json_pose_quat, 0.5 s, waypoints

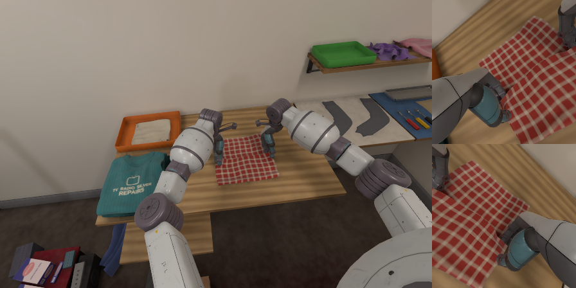R 894 -133 822, -52 -5 -85, 85 4 -52, 27, tips 22 34 153, 30 81 154, 6 81 154. L 898 124 821, -53 5 -85, -84 9 53, 27, tips 21 -34 153, 30 -82 154, 6 -82 154. Base. Camera 180 196 1660, 71 -6 -71, -15 -99 -6
{"right": {"position": [0.894, -0.133, 0.822], "rotation": [0.180, -0.661, -0.699, 0.204], "gripper": 0.027, "thumb": [0.022, 0.034, 0.153], "index": [0.030, 0.081, 0.154], "middle": [0.006, 0.081, 0.154]}, "left": {"position": [0.898, 0.124, 0.821], "rotation": [0.186, 0.645, -0.713, -0.203], "gripper": 0.027, "thumb": [0.021, -0.034, 0.153], "index": [0.030, -0.082, 0.154], "middle": [0.006, -0.082, 0.154]}, "base": [0.000, 0.000, 0.000]}

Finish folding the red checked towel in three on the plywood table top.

{"right": {"position": [0.896, -0.134, 0.822], "rotation": [0.183, -0.660, -0.699, 0.204], "gripper": 0.026}, "left": {"position": [0.902, 0.123, 0.821], "thumb": [0.021, -0.035, 0.153], "index": [0.030, -0.081, 0.154]}}
